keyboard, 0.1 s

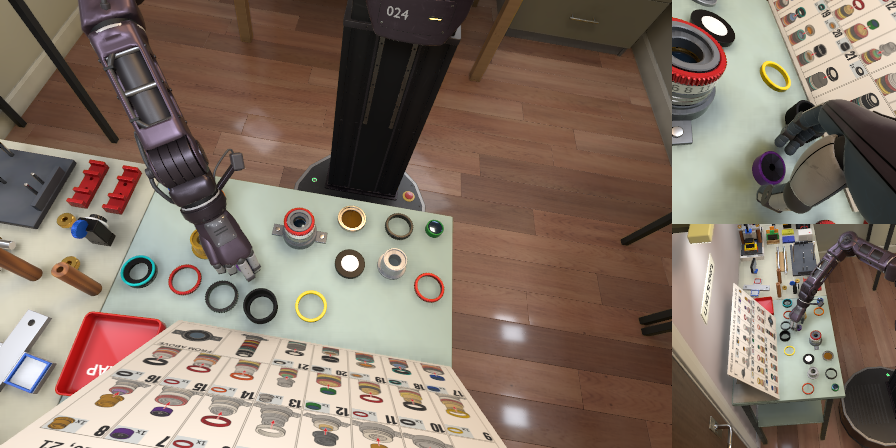R -116 596 231, 0 100 0, 59 0 -81, 40, tips 12 13 104, 20 65 105, 5 66 105, -8 34 56, -18 33 50. Base. Camera 621, 7 89 45, 100 -8 0

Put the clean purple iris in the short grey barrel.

> f1
